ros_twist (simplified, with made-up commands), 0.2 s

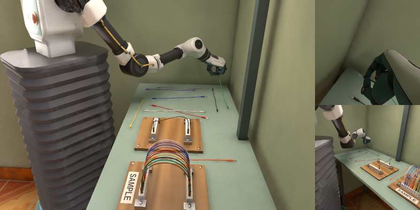R 634 -359 62, 27 1 -96, 72 -67 20, 0, tips 18 37 106, 19 52 108, 6 45 63, -10 43 56, -22 42 51. Base. Camera -458 -1064 513, 62 65 -44, 72 -69 -1

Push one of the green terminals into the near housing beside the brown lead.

twist: {linear: {x: -0.042, y: -0.012, z: 0.060}, angular: {x: -0.52, y: 0.03, z: 0.43}}
gripper: {position: 0.000}
thumb: {thumb_x: 0.000, thumb_y: -0.007, thumb_z: 0.005}
index: {index_x: -0.003, index_y: 0.007, index_z: 0.005}
middle: {middle_x: 0.000, middle_y: 0.000, middle_z: 0.000}
ring: {ring_x: 0.000, ring_y: 0.000, ring_z: 0.000}
little: {little_x: 0.000, little_y: 0.000, little_z: 0.000}
cmd_vel: {linear: {x: 0.000, y: 0.000}, angular: {z: 0.00}}
